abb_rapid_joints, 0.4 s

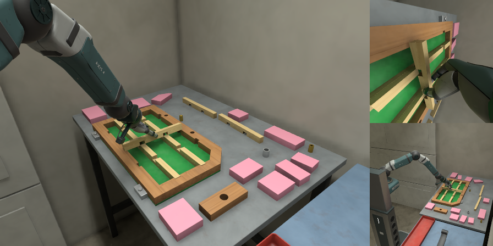R joints 49 62 83 -11 -69, 505 -544 54, -14 -69 -71, 98 2 -21, 6, tips 15 34 124, 16 64 125, 6 45 64. Torso joints 745. Base. Camera -226 -212 524, 74 -48 -48, -57 -82 -5
MoveAbsJ [48.6,62.2,82.7,-11.0,-69.1], vmax, fine, tool0;
g_MoveTo 5.5;
Set_thumb [15.3,33.6,124.3];
Set_index [15.6,63.5,125.0];
Set_middle [6.5,44.7,64.3];
Set_torso [745.5];
Set_base [0.0,0.0,0.0];

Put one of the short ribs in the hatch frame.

MoveAbsJ [48.3,62.9,82.3,-12.6,-68.4], vmax, fine, tool0;
g_MoveTo 0.0;
Set_thumb [15.4,39.3,122.9];
Set_index [16.3,57.9,123.6];
Set_middle [6.5,44.7,64.2];
